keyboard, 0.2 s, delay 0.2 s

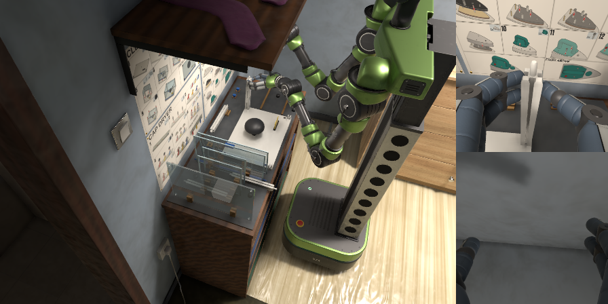R 210 1051 1731, -45 27 85, -13 -96 24, 123, tips 0 -71 145, 12 69 146, -12 69 146. L 110 1097 1394, -91 29 31, 33 3 94, 16, tips 0 16 145, 12 -16 146, -12 -17 146. Base. Camera 2105, 0 76 65, 100 0 0

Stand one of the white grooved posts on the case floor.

R> x1 L> d1 r1 s1 z6 thumb 0 3 0 index 0 -3 0 middle 0 -3 0
